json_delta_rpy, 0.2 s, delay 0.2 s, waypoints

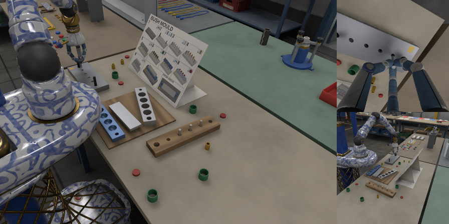R 366 364 84, 0 0 -100, 32 95 1, 4, tips 0 -8 146, 9 5 146, -10 5 146. Base. Camera -172 -701 707, 58 50 -64, 68 -73 3

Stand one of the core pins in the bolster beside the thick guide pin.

{"arm": {"position": {"x": 2.1, "y": -2.0, "z": -7.5}, "rotation": {"roll": 0.2, "pitch": -0.1, "yaw": 0.0}, "grip": 0.07, "thumb": {"thumb_x": 0.0, "thumb_y": 16.0, "thumb_z": -10.0}, "index": {"index_x": -25.0, "index_y": -11.5, "index_z": -17.5}, "middle": {"middle_x": 24.0, "middle_y": -12.0, "middle_z": -17.5}}, "base": {"forward": -0.1, "left": -0.1, "turn_left": 0.0}}
